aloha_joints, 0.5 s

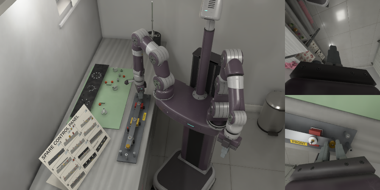R joints 100 16 43 121 74 1 43, 23 -416 891, 1 1 -100, -61 -79 -1, 22. L joints 38 -4 -6 139 12 42 -47, 288 331 1143, 22 0 -98, 0 100 0, 0. Torso joints 760. Base. Camera 1127 557 2309, -55 -47 -69, -63 78 -3
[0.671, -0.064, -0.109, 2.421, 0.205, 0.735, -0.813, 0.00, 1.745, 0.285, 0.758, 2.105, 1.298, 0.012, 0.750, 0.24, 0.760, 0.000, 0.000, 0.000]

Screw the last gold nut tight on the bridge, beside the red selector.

[0.672, -0.065, -0.109, 2.421, 0.205, 0.735, -0.813, 0.00, 1.746, 0.276, 0.766, 2.102, 1.618, 0.005, 1.086, 0.18, 0.760, 0.000, 0.000, 0.000]
